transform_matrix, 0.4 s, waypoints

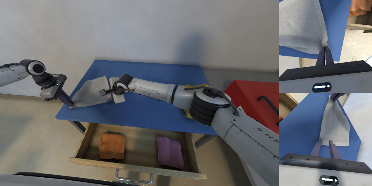R 544 239 810, 30 55 -78, 77 34 54, 32. L 469 445 808, 3 -10 -99, -97 -25 0, 5. Base. Head 6 49. Camera 148 8 1318, 66 7 -75, 10 -99 0
right matrix: -0.563 0.768 0.305 0.544 0.763 0.342 0.548 0.239 0.317 0.541 -0.779 0.810; gripper: 0.032
left matrix: 0.248 -0.968 0.029 0.469 -0.963 -0.250 -0.100 0.445 0.104 -0.003 -0.995 0.808; gripper: 0.005
base: 0.000 0.000 0.000
head: 0.101 0.850

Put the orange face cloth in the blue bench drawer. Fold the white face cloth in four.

right matrix: -0.550 0.783 0.293 0.541 0.773 0.344 0.532 0.235 0.316 0.519 -0.794 0.806
left matrix: 0.248 -0.968 0.029 0.468 -0.963 -0.250 -0.100 0.441 0.104 -0.003 -0.995 0.807; gripper: 0.007
head: 0.099 0.850
